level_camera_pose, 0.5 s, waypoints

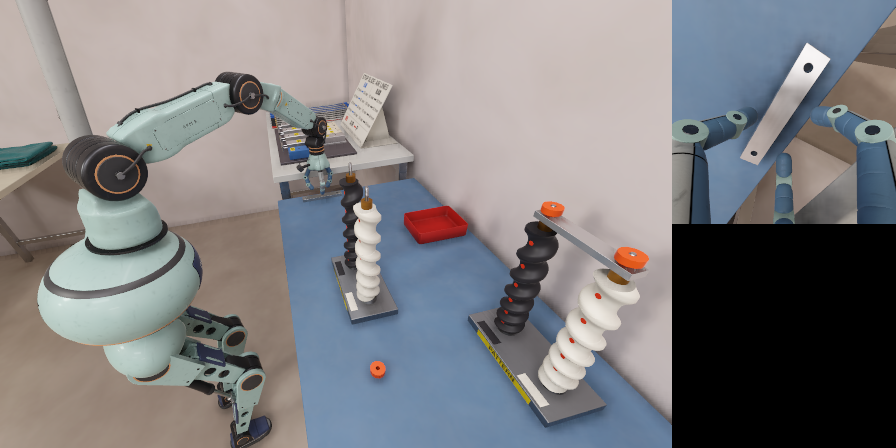R -105 575 1134, -1 100 -1, -23 1 97, 59, tips 0 -38 146, 33 19 147, -32 19 147. Base. Camera 619, -4 56 83, 100 7 0
R474644533499600499477501597059t500500500i500500500m500500500 B500500500

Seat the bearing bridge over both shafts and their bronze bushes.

R474647533500600499477500597059
